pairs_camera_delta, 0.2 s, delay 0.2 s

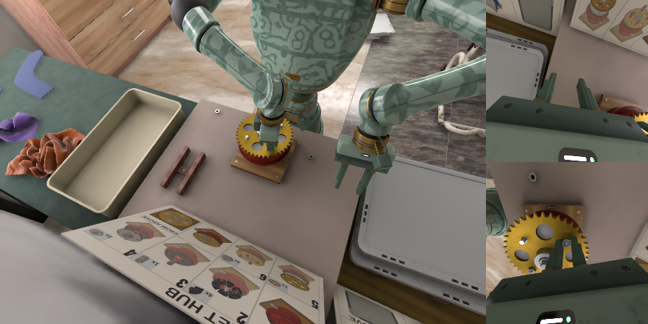R 83 -53 719, 9 49 87, -19 86 -47, 16. L 259 58 596, -7 80 59, -93 -26 24, 40. Base. Camera 755, -9 -49 -87

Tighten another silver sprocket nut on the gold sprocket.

R: position x=+1 y=+0 z=-1 rotation rx=+4.7 ry=+25.1 rz=+45.0 grip=-16 | L: position x=+0 y=+0 z=+0 | base forward=+0 left=+0 turn_left=+0.0
